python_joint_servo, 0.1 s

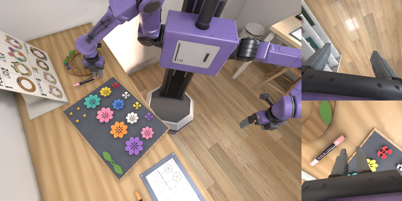R joints 153 -7 -60 134 52 -53 -82, 247 -487 64, -1 0 -100, -18 98 0, 22. L joints 140 79 48 124 64 112 -169, 402 328 89, 0 1 -100, -11 99 1, 94. Torso joints 623. Base. Camera 721 -151 739, -48 -3 -88, -17 98 6
right.servo_j([2.678, -0.129, -1.053, 2.339, 0.911, -0.918, -1.435])
right.gripper.move(0.022)
left.servo_j([2.444, 1.384, 0.836, 2.164, 1.120, 1.958, -2.948])
left.gripper.move(0.094)
torso.move(0.623)
base.move(0.000, 0.000, 0.000)

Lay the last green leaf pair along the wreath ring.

right.servo_j([2.652, -0.187, -0.877, 2.255, 0.947, -0.959, -1.334])
left.servo_j([2.443, 1.384, 0.836, 2.164, 1.121, 1.957, -2.947])
